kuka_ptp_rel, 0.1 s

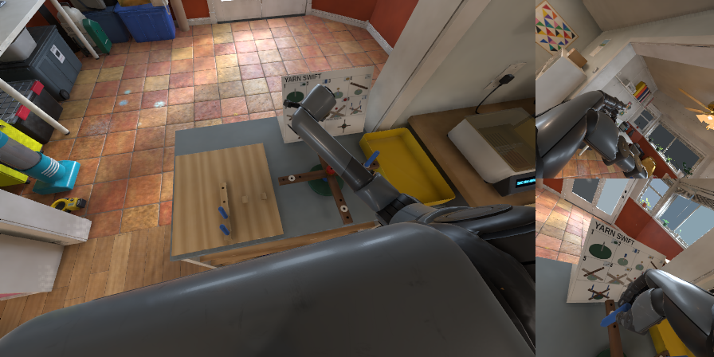R joints 14 29 -22 103 -3 -86 66, 588 -300 236, 4 -2 -100, 77 -63 4, 8, tips 16 35 123, 25 59 124, 6 59 124, -14 42 57. L joints -14 61 69 133 -138 64 -71, 437 460 772, 99 -13 1, -13 -96 -24, 96, tips 17 13 122, 29 -106 123, 6 -107 125, -18 -107 121. Torso joints 841. Base. Head -13 62. Camera 113 -15 777, 46 -11 -88, -23 -97 0

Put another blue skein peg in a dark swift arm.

R: PTP_REL {A1 0.85, A2 0.27, A3 0.92, A4 -3.28, A5 -0.02, A6 1.18, A7 0.73}
R: GRIP(0.0)
